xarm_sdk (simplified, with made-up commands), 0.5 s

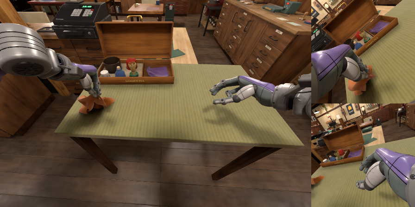R 474 -182 167, 9 78 -62, 99 -11 0, 30, tips 15 24 125, 24 69 126, 6 70 125, -10 40 66. L 494 234 146, 0 0 -100, -100 7 0, 0, tips 15 -38 125, 24 -48 125, 7 -49 126, -10 -43 56. Base. Head 3 48. Camera 184 4 441, 67 3 -74, 5 -100 0
right.set_servo_cartesian([473.7, -182.0, 166.6, 179.6, -51.9, 84.0])
right.set_gripper_position(269)
right.move_thumb(15.4, 24.1, 124.5)
right.move_index(24.1, 69.1, 125.6)
right.move_middle(6.5, 69.9, 125.5)
right.move_ring(-10.1, 40.0, 65.8)
left.set_servo_cartesian([493.9, 233.9, 145.9, -179.8, 0.0, -93.9])
left.set_gripper_position(0)
left.move_thumb(14.7, -37.7, 125.1)
left.move_index(23.9, -48.3, 125.1)
left.move_middle(6.8, -49.3, 125.5)
left.move_ring(-10.1, -43.2, 55.7)
base.move(0.0, 0.0, 0.0)
head.move(2.7, 48.0)

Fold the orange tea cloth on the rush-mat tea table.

right.set_servo_cartesian([473.6, -182.1, 166.4, 179.6, -51.9, 84.0])
right.set_gripper_position(270)
right.move_thumb(15.3, 24.3, 124.5)
right.move_index(24.5, 69.8, 125.9)
right.move_ring(-10.1, 40.0, 65.9)
left.set_servo_cartesian([498.0, 174.7, 253.0, -179.8, 0.3, -78.0])
left.move_thumb(16.9, -55.4, 119.1)
left.move_index(21.5, -41.0, 122.4)
left.move_middle(5.7, -42.2, 121.8)
left.move_ring(-10.1, -43.0, 55.4)
base.move(0.2, -0.1, 0.0)
